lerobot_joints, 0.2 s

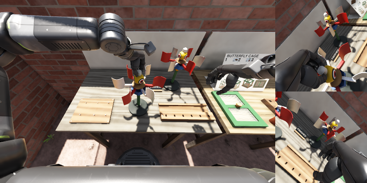R joints 106 91 -81 132 86 -78 34, 343 -337 321, -1 0 -100, 99 16 -1, 46, tips 15 16 124, 20 77 125, 4 77 125, -13 78 122, -28 80 109. L joints 115 29 -97 113 80 -65 64, 426 -5 334, 0 -5 -100, -89 46 -3, 18, tips 15 -31 124, 21 -66 125, 3 -62 125, -12 -59 121, -28 -61 110. Torso joints 378. Base. Head 0 50. Camera 68 -1 616, 64 0 -77, 0 -100 0
{"right_j1.pos": 105.8, "right_j2.pos": 90.8, "right_j3.pos": -80.9, "right_j4.pos": 132.1, "right_j5.pos": 86.4, "right_j6.pos": -77.8, "right_j7.pos": 33.9, "right_grip.pos": 48, "right_thumb_x.pos": 15.1, "right_thumb_y.pos": 16.3, "right_thumb_z.pos": 124.3, "right_index_x.pos": 20.5, "right_index_y.pos": 77.0, "right_index_z.pos": 125.1, "right_middle_x.pos": 4.1, "right_middle_y.pos": 77.1, "right_middle_z.pos": 125.1, "right_ring_x.pos": -12.5, "right_ring_y.pos": 77.7, "right_ring_z.pos": 121.5, "right_little_x.pos": -27.9, "right_little_y.pos": 79.9, "right_little_z.pos": 108.9, "left_j1.pos": 115.4, "left_j2.pos": 28.8, "left_j3.pos": -96.7, "left_j4.pos": 112.9, "left_j5.pos": 79.8, "left_j6.pos": -64.7, "left_j7.pos": 63.8, "left_grip.pos": 19, "left_thumb_x.pos": 14.6, "left_thumb_y.pos": -30.8, "left_thumb_z.pos": 124.0, "left_index_x.pos": 21.0, "left_index_y.pos": -65.8, "left_index_z.pos": 125.4, "left_middle_x.pos": 3.5, "left_middle_y.pos": -62.4, "left_middle_z.pos": 125.3, "left_ring_x.pos": -12.2, "left_ring_y.pos": -58.8, "left_ring_z.pos": 121.4, "left_little_x.pos": -27.9, "left_little_y.pos": -61.0, "left_little_z.pos": 109.6, "t1.pos": 378.0, "forward.pos": 0.0, "left.pos": 0.0, "turn_left.pos": 0.0, "pan.pos": 0.0, "tilt.pos": 49.9}

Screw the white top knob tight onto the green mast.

{"right_j1.pos": 105.8, "right_j2.pos": 91.0, "right_j3.pos": -80.9, "right_j4.pos": 132.1, "right_j5.pos": 86.4, "right_j6.pos": -77.7, "right_j7.pos": 33.7, "right_grip.pos": 47, "right_thumb_x.pos": 15.2, "right_thumb_y.pos": 15.6, "right_thumb_z.pos": 124.3, "right_index_x.pos": 20.4, "right_index_y.pos": 77.0, "right_index_z.pos": 125.1, "right_middle_x.pos": 4.2, "right_middle_y.pos": 76.6, "right_middle_z.pos": 125.0, "right_ring_x.pos": -12.5, "right_ring_y.pos": 77.5, "right_ring_z.pos": 121.5, "right_little_x.pos": -28.8, "right_little_y.pos": 79.2, "right_little_z.pos": 109.0, "left_j1.pos": 109.2, "left_j2.pos": 32.5, "left_j3.pos": -91.9, "left_j4.pos": 107.2, "left_j5.pos": 94.1, "left_j6.pos": -56.9, "left_j7.pos": 25.9, "left_grip.pos": 4, "left_thumb_x.pos": 15.2, "left_thumb_y.pos": -42.8, "left_thumb_z.pos": 120.2, "left_index_x.pos": 20.4, "left_index_y.pos": -58.6, "left_index_z.pos": 123.1, "left_middle_x.pos": 3.9, "left_middle_y.pos": -58.5, "left_middle_z.pos": 124.0, "left_ring_x.pos": -12.2, "left_ring_y.pos": -58.0, "left_ring_z.pos": 121.9, "left_little_x.pos": -27.9, "left_little_y.pos": -60.9, "left_little_z.pos": 109.6, "t1.pos": 378.3, "forward.pos": 0.0, "left.pos": 0.0, "turn_left.pos": 0.0, "pan.pos": 0.0, "tilt.pos": 49.9}
